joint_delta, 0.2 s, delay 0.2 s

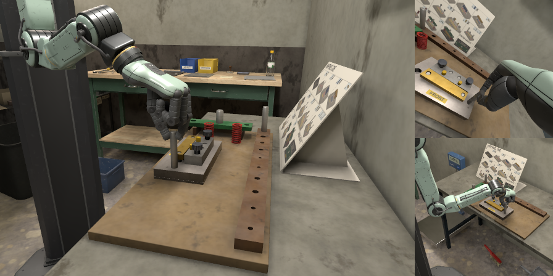R joints -23 1 104 21 -69 -30, 504 276 130, 4 7 -100, 61 79 8, 1, tips 20 43 148, 21 71 150, 8 54 76, -13 52 68. Torso joints 839. Base. Camera 1065 107 321, -86 39 -33, 41 91 2

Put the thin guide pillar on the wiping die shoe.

R501498499502504497499t501504499i500495499m500500500r500500500 B500500500
